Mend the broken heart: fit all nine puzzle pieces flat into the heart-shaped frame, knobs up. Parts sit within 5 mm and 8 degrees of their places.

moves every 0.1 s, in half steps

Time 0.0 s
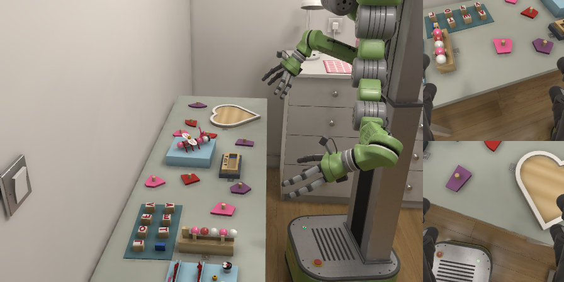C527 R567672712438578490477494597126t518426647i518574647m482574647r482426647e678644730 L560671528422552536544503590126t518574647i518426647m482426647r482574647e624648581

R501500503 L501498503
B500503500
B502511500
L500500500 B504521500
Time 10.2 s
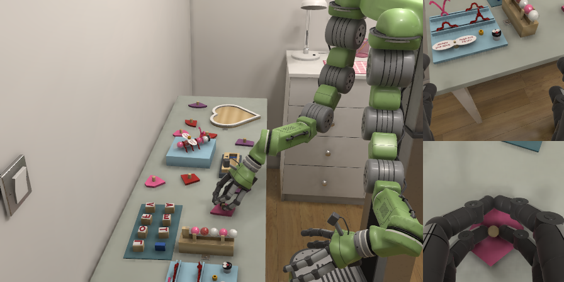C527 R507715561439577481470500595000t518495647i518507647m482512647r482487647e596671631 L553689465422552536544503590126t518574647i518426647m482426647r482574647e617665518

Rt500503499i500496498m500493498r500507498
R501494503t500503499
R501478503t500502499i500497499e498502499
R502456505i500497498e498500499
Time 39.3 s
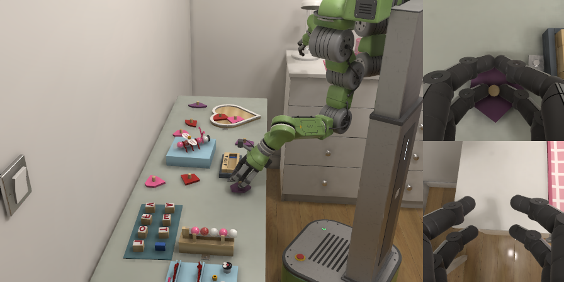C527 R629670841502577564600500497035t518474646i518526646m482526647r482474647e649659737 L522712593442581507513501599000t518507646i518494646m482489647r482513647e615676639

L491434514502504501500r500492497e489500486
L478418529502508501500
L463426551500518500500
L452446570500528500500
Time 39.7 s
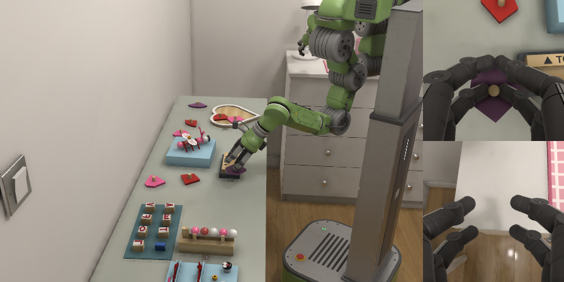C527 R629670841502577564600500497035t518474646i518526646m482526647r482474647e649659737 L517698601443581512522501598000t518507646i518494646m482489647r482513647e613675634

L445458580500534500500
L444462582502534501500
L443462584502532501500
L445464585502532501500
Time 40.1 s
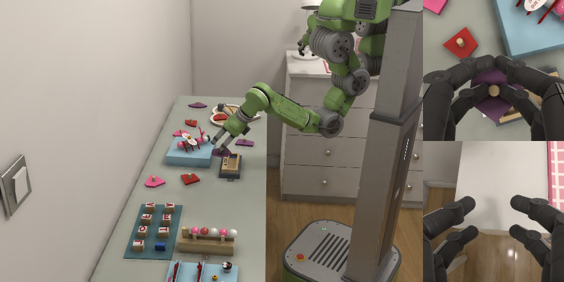C527 R629670841502577564600500497035t518474646i518526646m482526647r482474647e649659737 L505690620447581525544501590000t518507646i518494646m482489647r482513647e604674627

L450464587502534501500
L456466590502534501500e437490488
L460470594502534501500e441490494
L468474597502536501500e440490501
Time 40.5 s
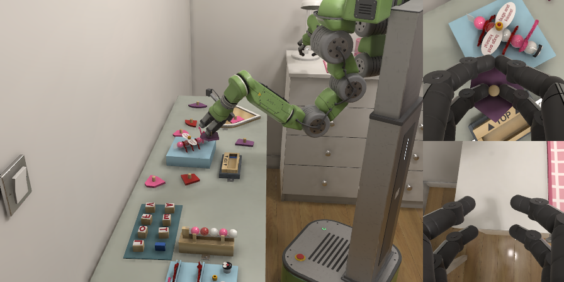C527 R629670841502577564600500497035t518474646i518526646m482526647r482474647e649659737 L496683640455581537564501577000t518507646i518494646m482489647r482513647e592672624

L479480601502536501500
L491486604502534501500
L504490605502534501500
L515496604502532501500
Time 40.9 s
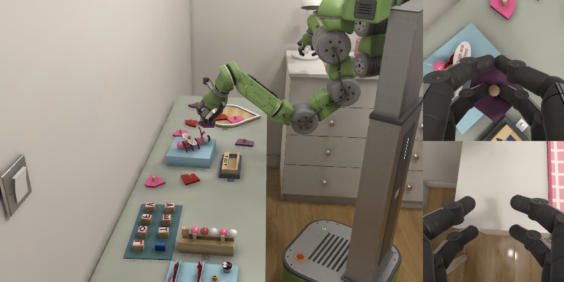C527 R629670841502577564600500497035t518474646i518526646m482526647r482474647e649659737 L495681662465581547581501559000t518507646i518494646m482489647r482513647e583670627

L522502603502532501500
L525508602503532499500
L527512603501532498500
Re500498500 L528516601500532500500e481506526
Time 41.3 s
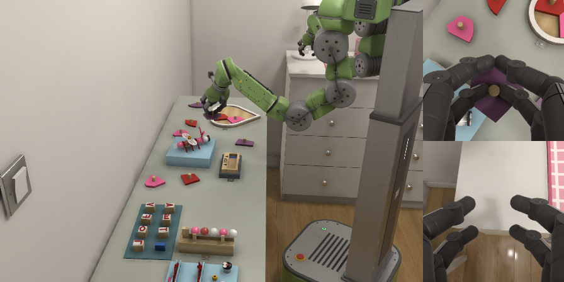C527 R629670841502577564600500497035t518474646i518526646m482526647r482474647e649659737 L501683684478581554592500539000t518507646i518494646m482489647r482513647e580669631

L530520600502534501500
L531522598503534499500
L531520598502534501500
L534522598502534501500
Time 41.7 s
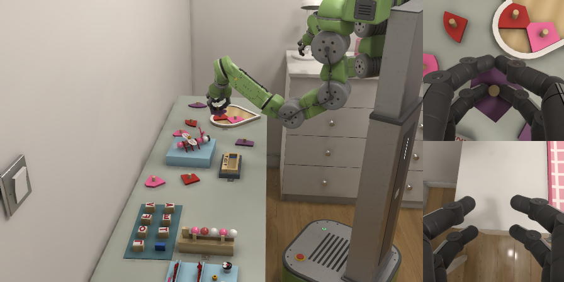C527 R629670841502577564600500497035t518474646i518526646m482526647r482474647e649659736 L508687706491581558599500515000t518507646i518494646m482489647r482513647e576669637

L534522598502534501500
L537524597502536501500
L537524597501538498500
L537524597501538498500
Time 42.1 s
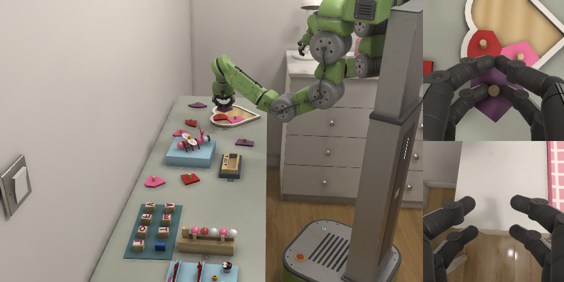C527 R629670841502577564600500497035t518474646i518526646m482526647r482474647e649659736 L516693727507581558599499489000t518507646i518494646m482489647r482513647e571667646

L536524594502538501500
L535526589502538501500
L534526587502538501500
L532528579502536501500
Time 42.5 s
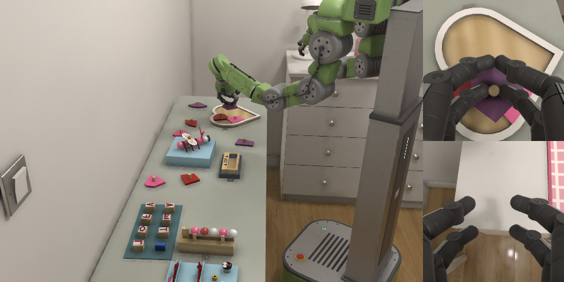C527 R629670841502577564600500497035t518474646i518526646m482526647r482474647e649659736 L524699746523581554592500462000t518507646i518494646m482489647r482513647e565663658

L524534558502526501500
L514538535503516499500
L506542516502508501500
L502538505
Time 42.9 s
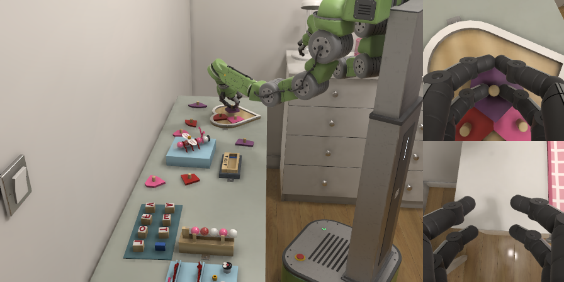C527 R629670841502577564600500497035t518474646i518526646m482526647r482474647e649659736 L527707753529581551587500452000t518507646i518494646m482489647r482513647e562660665

L501524498
hold
hold
hold
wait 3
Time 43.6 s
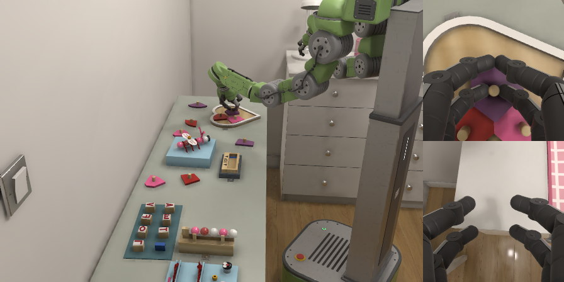C527 R629670841502577564600500497035t518474646i518526646m482526647r482474647e649659736 L527709753528581552588500452000t518507646i518494646m482489647r482513647e563661665

L499496497
hold
hold
hold
L501502498501504498500
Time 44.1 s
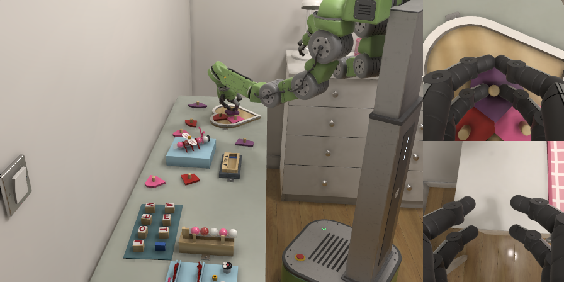C527 R629670841502577564600500497035t518474646i518526646m482526647r482474647e649659736 L526709753528581552588500452000t518507646i518494646m482489647r482513647e563661665

L501506498501506498500
L502510496500504500500
L501510498
L501508498
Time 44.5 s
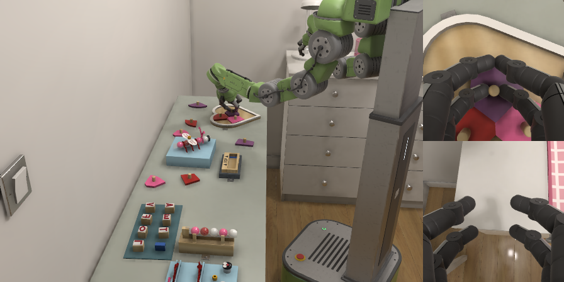C527 R629670841502577564600500497035t518474646i518526646m482526647r482474647e649659736 L527711753530581551586500450000t518507646i518494646m482489647r482513647e562660666

L499506497
L500508496
L500508496
hold
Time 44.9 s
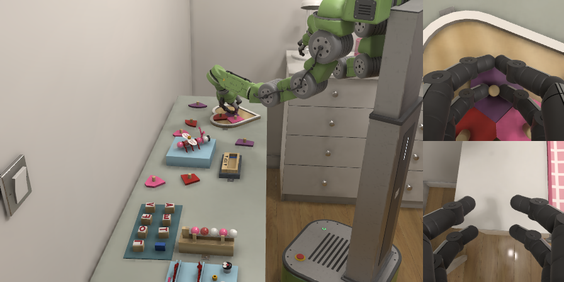C527 R629670841502577564600500497035t518474646i518526646m482526647r482474647e649659736 L526713753530581551586500450000t518507646i518494646m482488647r482513647e562661666

L500500496
hold
L502500496
Li500502499m500507498
Lt500501500i500499499m500504498r500496498
Lt500507501i500492501m500497499r500502499
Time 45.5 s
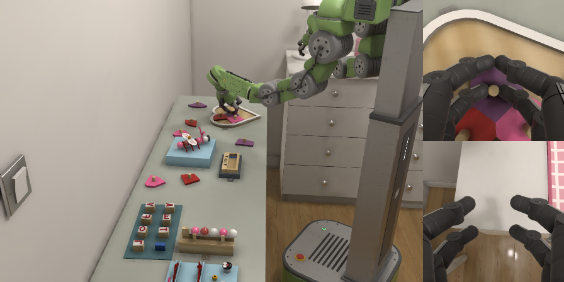C527 R629670841502577564600500497035t518474646i518526646m482526647r482474647e649659736 L526713753530581551586500450000t518508646i518493645m482488647r482513647e562661666

Lt500511501i500487501m500493499r500506499
Lt500510501m500492500r500507500
Lm500493500
Lt500502500m500494501r500505501
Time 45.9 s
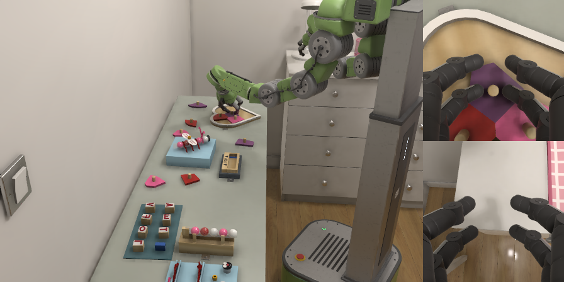C527 R629670841502577564600500497035t518474646i518526646m482526647r482474647e649659736 L526713753530581551586500450022t518519647i518481647m482481646r482519646e562661665

hold
L501496498
L501478498m500499500
L501454494500502500500t500503500i500497500m500498500r500503500
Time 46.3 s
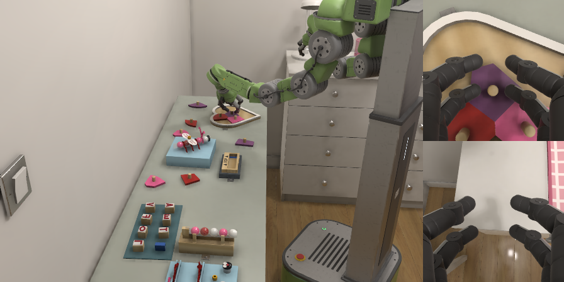C527 R629670841502577564600500497035t518474646i518526646m482526647r482474647e649659736 L526710753530581551586500449023t518519647i518481647m482478647r482521647e562661665

L505434471500504500500t500507500i500493500m500495500r500505500
L509430442500508500500m500496500
L515448412500514500500
L516472395500520500500
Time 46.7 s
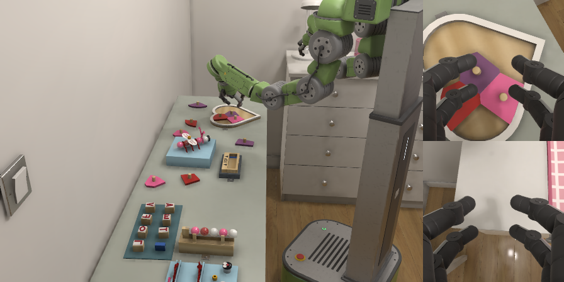C527 R629670841502577564600500497035t518474646i518526646m482526647r482474647e649659736 L529698740533581549583501444036t518526647i518474647m482474647r482526647e564661660

L518492387501522498500
L518498387499522497500
L518500385498522499500
L518500385498522499500
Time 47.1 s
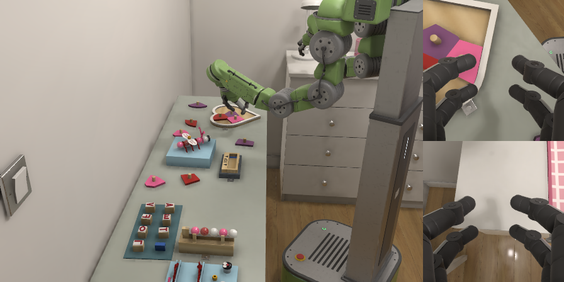C527 R629670841502577564600500497035t518474646i518526646m482526647r482474647e649659736 L532698716539581544573501432036t518526647i518474647m482474647r482526647e569664648

L518502385498522499500e524500454
L518502387499522497500
L516506390499520497500
L517510398498516499500
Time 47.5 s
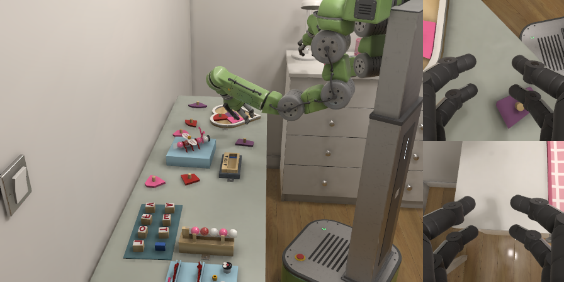C527 R629670841502577564600500497035t518474646i518526646m482526647r482474647e649658736 L536699693545581538563501423036t518526647i518474647m482474647r482526647e576662638

Re499502502 L515514416498510499500e530458470
L514518438
L507514466
hold
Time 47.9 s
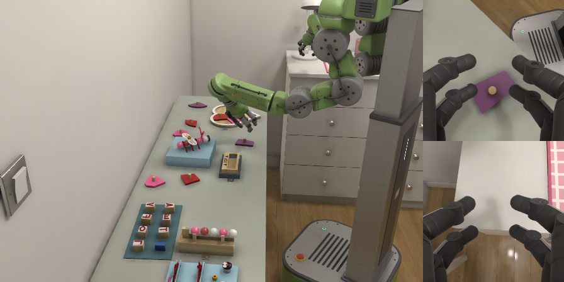C527 R629670841502577564600500497035t518474646i518526646m482526647r482474647e649659736 L538701683546581536561500421036t518526647i518474647m482474647r482526647e581657633

hold
hold
hold
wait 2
L503500499
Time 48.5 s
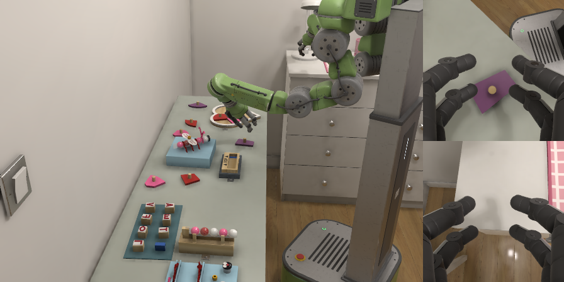C527 R629670841502577564600500497035t518474646i518526646m482526647r482474647e649659736 L538701683547581536561500421036t518526647i518474647m482474647r482526647e581657633

hold
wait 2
L501516498t500498500i500502500m500501500r500498500e500506500
L501534498t500495499i500506499m500506499r500493499e500512500
L501546498t500498500i500502500m500503500r500497500e500516500
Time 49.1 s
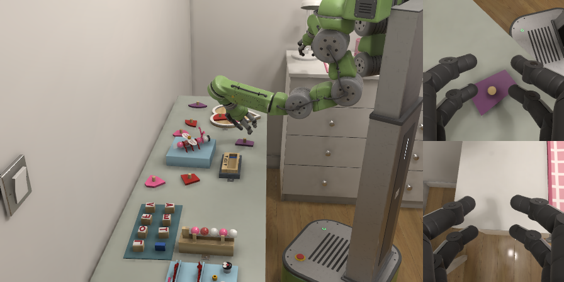C527 R629670841502577564600500497035t518474646i518526646m482526647r482474647e649659737 L538705683547581536561500421032t518524647i518476647m482475647r482524647e581658633

Re499500502 L500546500502500501500t500498499i500502499m500503499r500497499e500520500
L501542498t500495499i500507498m500507498r500493498
L501534498t500499500i500501500m500502500r500498500
L501520498t500497500i500505499m500505499r500494499
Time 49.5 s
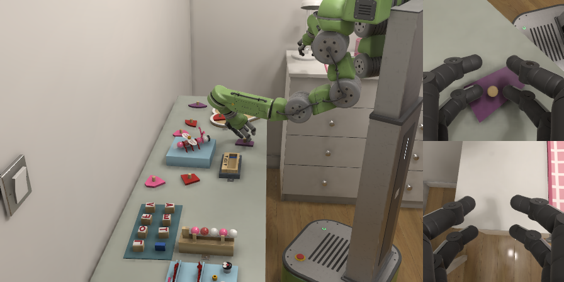C527 R629670841502577564600500497035t518474646i518526646m482526647r482474647e649659737 L538714683547581536561500421023t518520646i518481645m482481645r482518646e581662633

Lt500501501i500498501m500497501r500503501
L501500498i500498501
Lt500499500i500500501m500500501r500499501
Lt500495500i500503501m500503501r500496501
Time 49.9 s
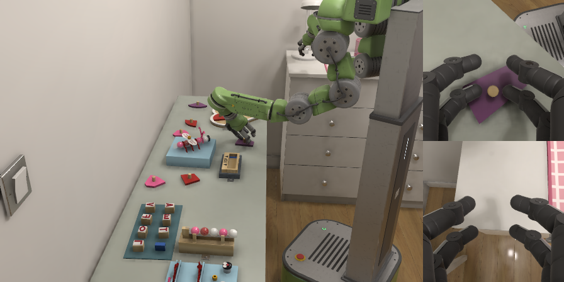C527 R629670841502577564600500497035t518474646i518526646m482526647r482474647e649659737 L538715683546581536561501421024t518520646i518480646m482480646r482518646e581663633

Li500504500
Lt500496500i500505500m500505500r500495500
Lt500495500i500505500m500506500r500494500
Li500505500
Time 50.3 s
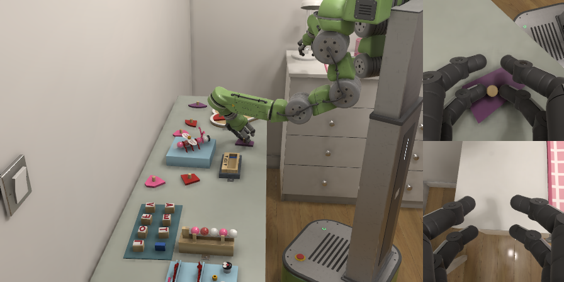C527 R629670841502577564600500497035t518474646i518526646m482526647r482474647e649659737 L538715683546581536561500421012t518513646i518486647m482485647r482514647e581663633

Lt500496500i500505500m500505500r500494500
Lt500495500i500505500m500501500r500494500
Li500505500r500499499
Lt500495500i500505500m500500499
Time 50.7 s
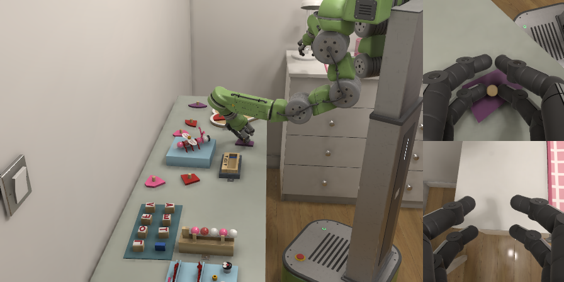C527 R629670841502577564600500497035t518474646i518526646m482526647r482474647e649659737 L538715683546581536561501421001t518508646i518491647m482486647r482512647e581663633

Lt500495500i500505500
Lt500499499i500503498m500506498r500493498
Lt500496497i500508495m500511496r500488496
Lt500499498i500504497m500507498r500492498
hold
Re503490495 L501496498
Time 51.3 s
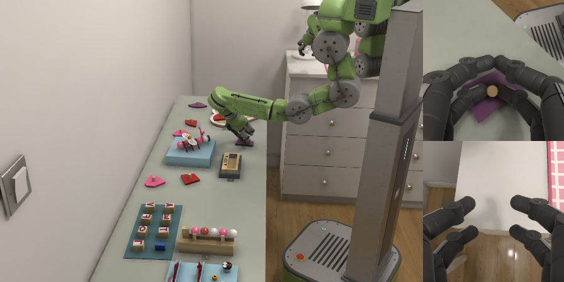C527 R629670841502577564600500497035t518474646i518526646m482526647r482474647e649659737 L538715683546581536561501421000t518507646i518494645m482487647r482512647e581663633

L501480498
L501460503
L504444520500498500500
L507434541500492500500
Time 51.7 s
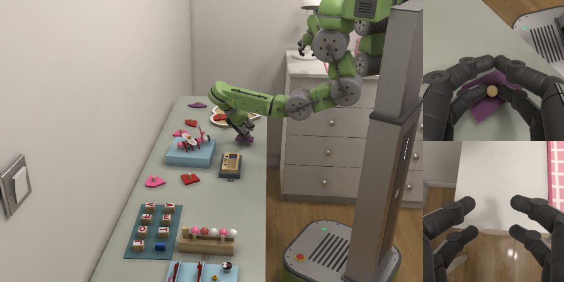C527 R629670841502577564600500497035t518474646i518526646m482526647r482474647e649658736 L538708684546581536561501421000t518507646i518494645m482487647r482511647e581658633

L507450556500480500500
L507474565500468500500
L508488577503462499500
L510494587503460499500
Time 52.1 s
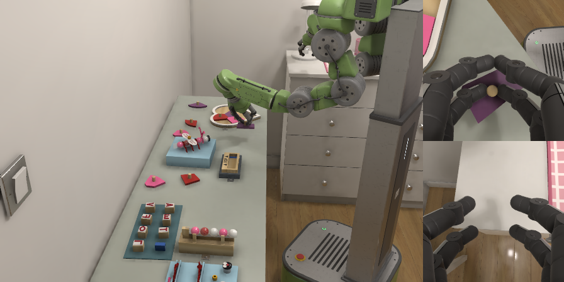C527 R629670841502577564600500497035t518474646i518526646m482526647r482474647e649658736 L539701698538581544576500435000t518507646i518494645m482487647r482511647e583658635

L510498591502460501500
L511498594502460501500
L511498594502462501500
L509498595502460501500
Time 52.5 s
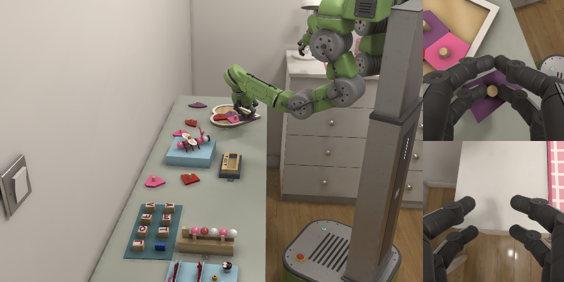C527 R629670841502577564600500497035t518474646i518526646m482526647r482474647e649658736 L541701719525581553591500458000t518507646i518494645m482486647r482511647e586661638

L510500593502460501500
L510500591502460501500
Re499498502 L508502581502462501500e503512526
L507508570502464501500
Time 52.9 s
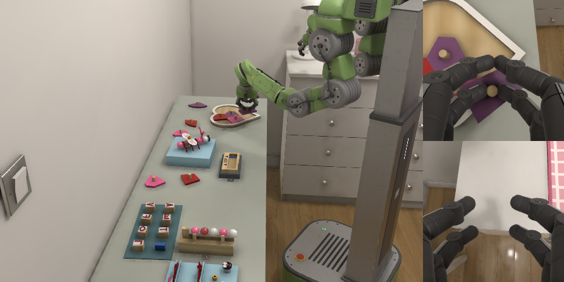C527 R629670841502577564600500497035t518474646i518526646m482526647r482474647e649658736 L543701738509581558599500485000t518507646i518494645m482486647r482511647e586662643

L508516554502472501500
L505524542502484501500
L502534523
L500536509
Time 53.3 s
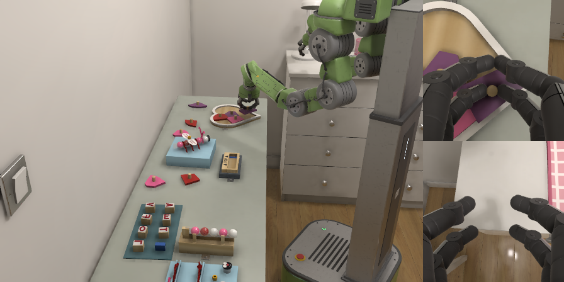C527 R629670841502577564600500497035t518474646i518526646m482526647r482474647e649658736 L544706748501581559600500498000t518507646i518494645m482486647r482511647e586663647

L500526500
hold
hold
hold
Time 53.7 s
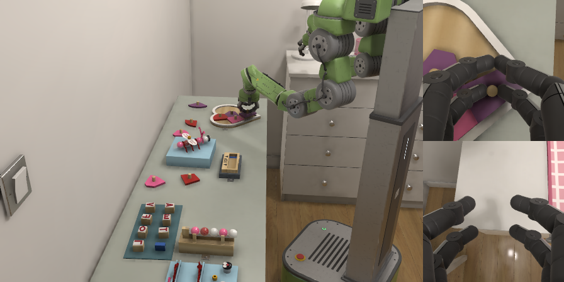C527 R629670841502577564600500497035t518474646i518526646m482526647r482474647e649658736 L544710748501581559600500498000t518507646i518494645m482486647r482511647e586664647

L501498498
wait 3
L501500498500496500500
L501504498
L501508498500496500500
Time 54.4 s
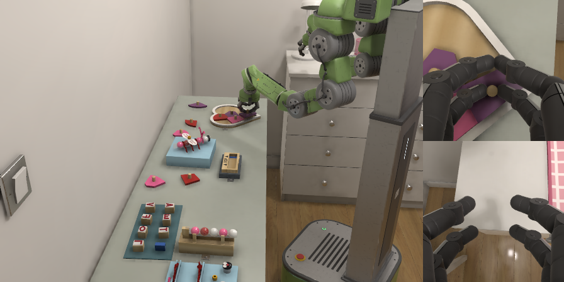C527 R629670841502577564600500497035t518474646i518526646m482526647r482474647e649658736 L544710748500581559600500500000t518507646i518494645m482486647r482511647e586665647

L501508498
L501508498
L501506498
L502506496
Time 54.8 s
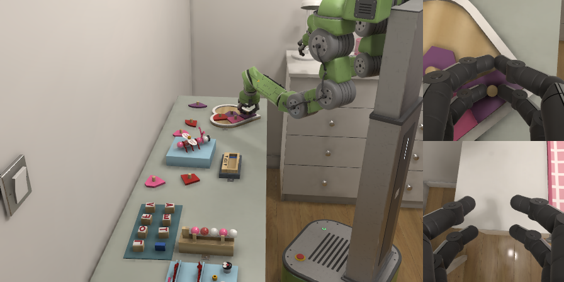C527 R629670841502577564600500497035t518474646i518526646m482526647r482474647e649658736 L544712748500581559600500501000t518507646i518494645m482486647r482511647e587665647

L502508496
hold
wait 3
Li500502499
Lt500502500i500499500m500504498r500497498
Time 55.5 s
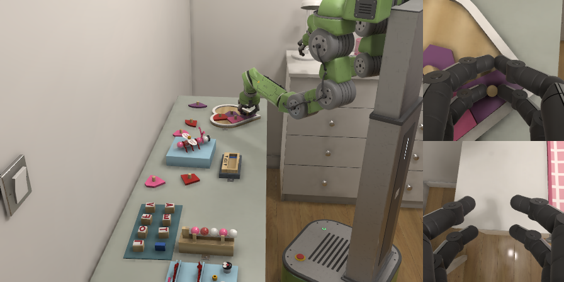C527 R629670841502577564600500497035t518474646i518526646m482526647r482474647e649658736 L544713748500581559600500501000t518507646i518493646m482486647r482511647e587665647

Lt500508501i500492501m500498500r500503500
Lt500512501i500488501m500495500r500508500
Li500489501m500494500r500508500
Lm500494500r500508500
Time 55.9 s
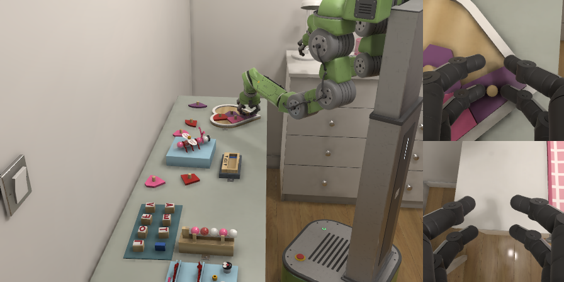C527 R629670841502577564600500497035t518474646i518526646m482526647r482474647e649658736 L544713748500581559600500501020t518519647i518483647m482483646r482517646e587665647

Lm500495500r500506500
Lm500496500
L501496498r500503501
L501478498m500498501
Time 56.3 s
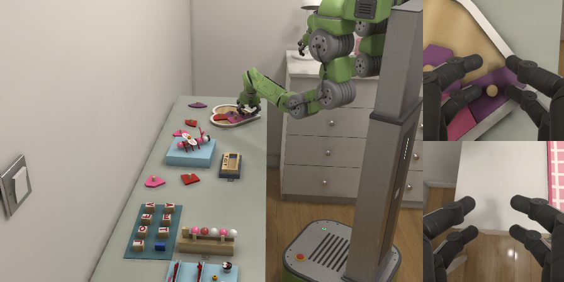C527 R629670841502577564600500497035t518474646i518526646m482526647r482474647e649658736 L544713748500581559600500501022t518519647i518481647m482479646r482522647e587665647

L499456497t500504500i500496500m500497501r500504501
L490430484502502501500t500507500i500493500m500495500r500504500
L476418467500506500500m500496500
L457434445498512499500
